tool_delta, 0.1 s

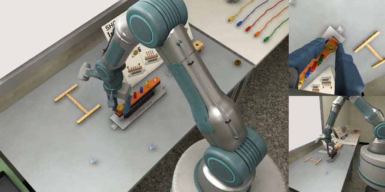R -111 1087 696, 0 100 1, -94 0 34, 32. Camera 1187, 0 82 57, 100 0 0

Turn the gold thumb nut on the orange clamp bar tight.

R507498499500500441501
